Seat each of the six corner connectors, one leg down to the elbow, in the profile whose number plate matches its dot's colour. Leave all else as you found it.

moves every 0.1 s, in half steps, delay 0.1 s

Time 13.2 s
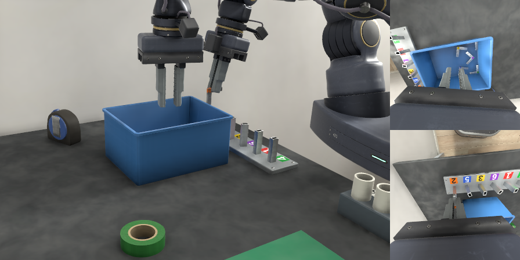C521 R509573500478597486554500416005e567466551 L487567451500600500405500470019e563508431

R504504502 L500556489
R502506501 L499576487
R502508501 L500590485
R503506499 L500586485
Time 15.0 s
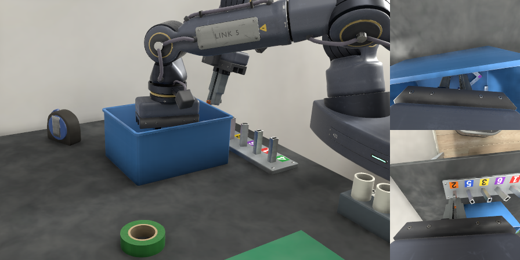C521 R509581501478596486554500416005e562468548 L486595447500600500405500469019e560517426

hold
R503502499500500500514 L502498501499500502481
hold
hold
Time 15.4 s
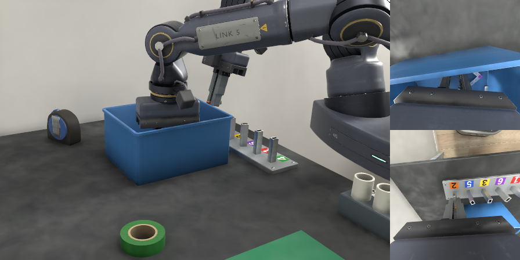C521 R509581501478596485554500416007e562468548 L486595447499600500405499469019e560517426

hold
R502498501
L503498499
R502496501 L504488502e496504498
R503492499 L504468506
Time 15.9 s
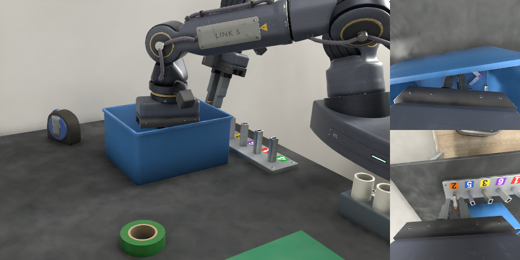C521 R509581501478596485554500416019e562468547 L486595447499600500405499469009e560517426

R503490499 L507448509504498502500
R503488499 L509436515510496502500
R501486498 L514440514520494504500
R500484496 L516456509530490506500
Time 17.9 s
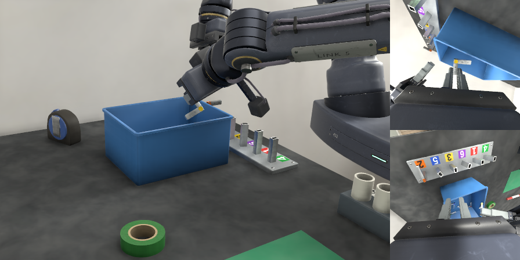C521 R504564480491591460545468417019e559470550 L497563453467559574431538439009e589511384

R491478464484504491500 L502498501535434417500
R490478466483504493500 L502498501537434418500
R492480466485504494500 L502498501537434418500
R490480466486504492500 L502498501536434420500
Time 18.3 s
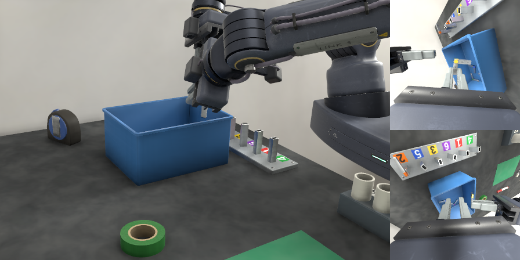C521 R501559471495586449540455420019e554472549 L497562453467559574508580440009e588502390

R492480466486504492500 L502498501537434418500
R493482469487504495500 L502498501537434418500
R496484474489502495500 L503498499537434418500
R495488481493502497500 L503498499537434418500
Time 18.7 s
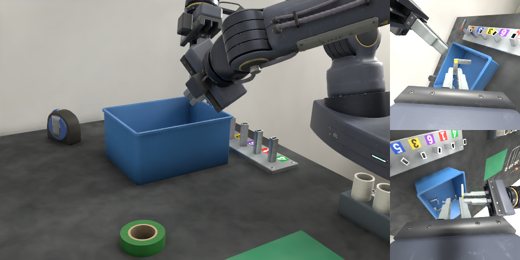C521 R499555464498581441535446424019e551474548 L497562453467559574574565482009e587496396

R497492486494502498500 L502500501537434416500
R499490487494502498500 L502498501537434416500e492486525
R499492493494500498500 L502498501527450435500
R500496496 L502498501514474467500
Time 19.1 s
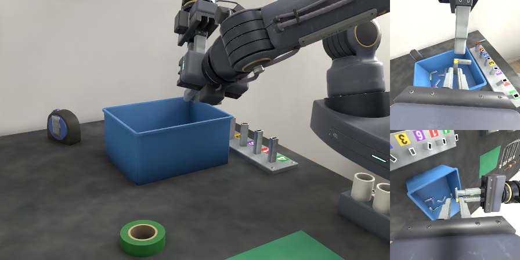C521 R498554461499578438533442426019e550475548 L497562453467559574593509535009e586493401

hold
hold
L503498499500500500500
hold
hold
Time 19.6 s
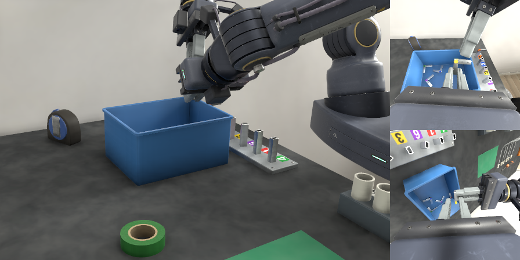C521 R498554461499578437533441426019e550475548 L497562453467559574591500541009e586492402

R503502497
R505506493
R505512489
R504514486
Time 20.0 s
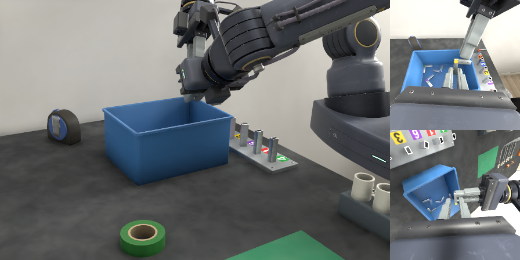C521 R499555459499578437533441426019e549475547 L497562453467559574591501541009e586492402

R503512488
R501508492
R502504496
hold
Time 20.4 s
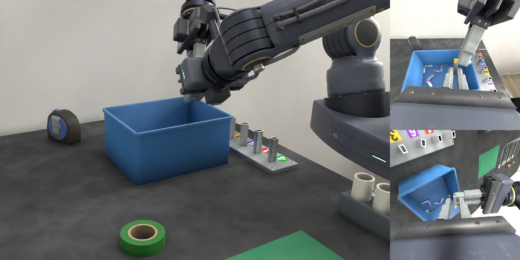C521 R499557457499578437533441426019e547476545 L497562453467559574591501540009e586492402

hold
R502498501500500500481
hold
hold
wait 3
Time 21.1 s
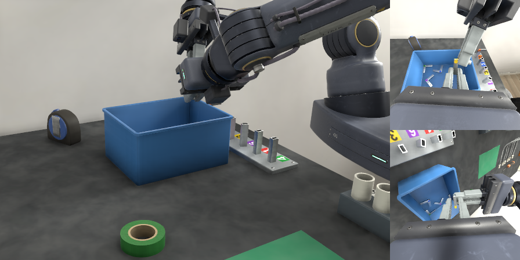C521 R499557457499578437533441426006e547476545 L497562453467559574591501540009e586492402

hold
hold
hold
hold
L502500501500500500510
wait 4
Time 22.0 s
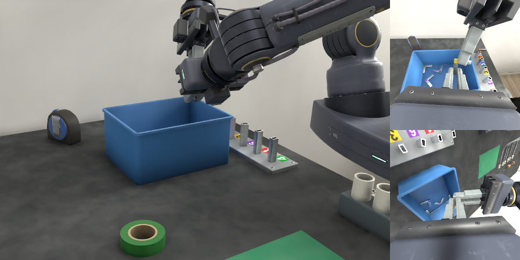C521 R498557457499578438533441426005e547476545 L497562453467559574592500540009e586493402

hold
R503498503 L505496498
R503498508 L507492494
R508498516505498504500 L505488489496500498500
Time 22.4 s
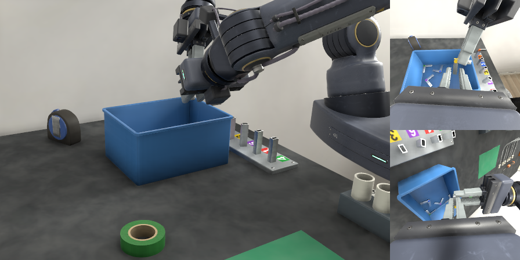C521 R499557458499578437533441426005e547476546 L497562453467559574591500540019e587492402

R519500527512496507500 L502490490491500496500
R534504538521494511500 L495494496481502494536
R546510545529492514500 L488500508473504491500
R552516548534492518500 L480506516466504488500
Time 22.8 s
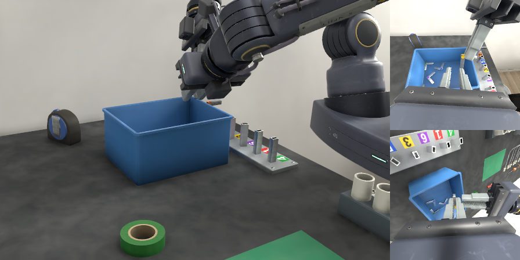C521 R503558464496584446539451422005e555471546 L497561451470567568592501539019e585489407

R554520548535492519500 L476510520462504486500
R552524548536492517500 L474512520462504486500
R554532548536490517500 L474512522462506486500
R549536544532492516500 L474510520462506486500
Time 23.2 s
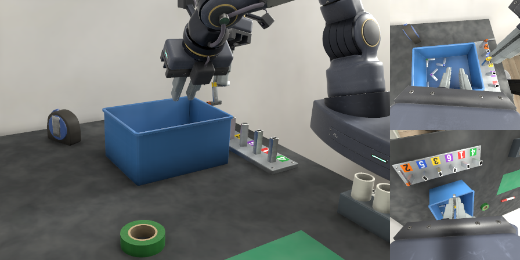C521 R514563474487594468549478415005e564466545 L491563455480585549593501536019e576490423

R544536540529494514500 L474510520462504486500
R533532529521494511500 L477508519464504487500
R519526517513496505500 L479508515468504489500
R510516506 L482506512472504490500
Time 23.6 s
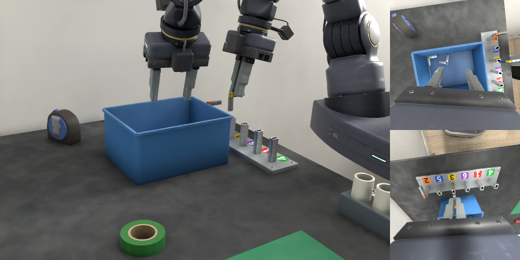C521 R522570481479596484554498416005e567465542 L486565459491596526595501532055e567498439

R504506502502500501500 L490504509480502492500
L496500505489502495500
L499500502
L502500501
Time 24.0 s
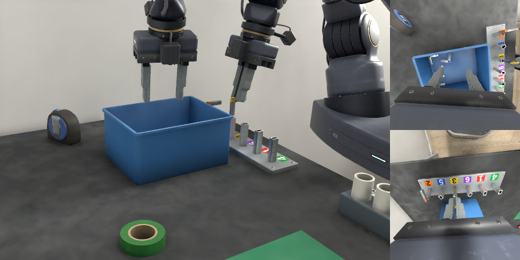C521 R522572482478597486554500416005e567465542 L483566461496599513595500531055e563504445

hold
hold
hold
R503502499 L504510502
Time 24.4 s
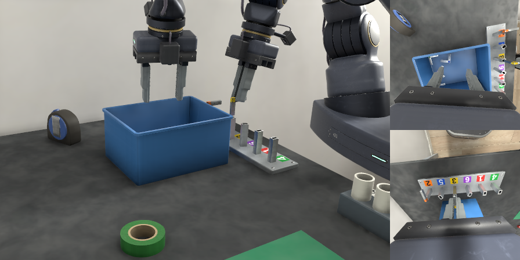C521 R522572482478597486554500416005e567465542 L483566461496599513595500530055e563504445

R503504499 L505526504
R503506499 L503554508
R503508499 L504576512
R503508499 L505588513
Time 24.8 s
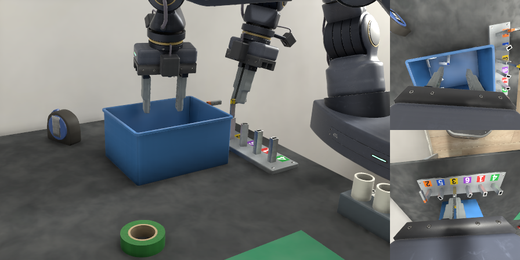C521 R522573482478597486554500416005e566465541 L483575462496599513595500530055e563505445

R503506499 L505582513501498503500
L507564509
L504538506
L504516502
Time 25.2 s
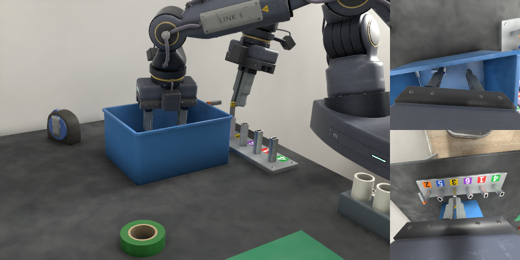C521 R522574482478597486554500416005e566466540 L484590465495599514595500531055e561509446

hold
L503498499
hold
R503500499
R503504499 L504502502500502500500
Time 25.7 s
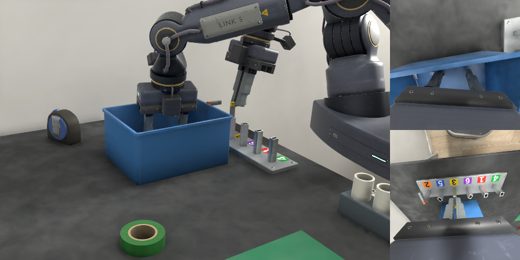C521 R522574482478597486554500416005e566466540 L484592465495599514595500531055e561509446

R503512499 L503506503
R502520501 L503508503
R502526501 L504506502498500499464
R503524499 L506504500
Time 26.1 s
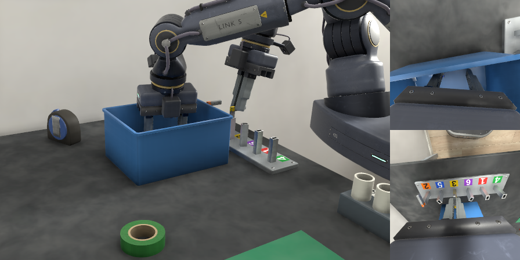C521 R522579482478597486554500416005e564466537 L484593465495599513595500530055e560510447

R503516499500500500514
L509502499
R503502499 L509502499
L509502499
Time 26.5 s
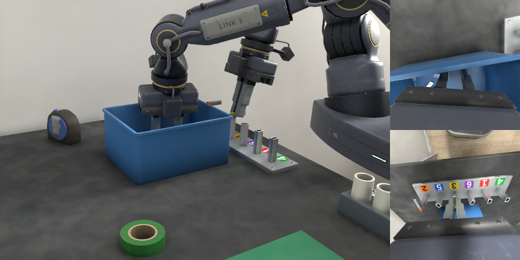C521 R522580482478597486554500416005e563467536 L485593465495599513595500530019e561509447

L508502501
R502500501 L508500501
R502496501 L506496502503500499500
R502488501 L495494502510500502500
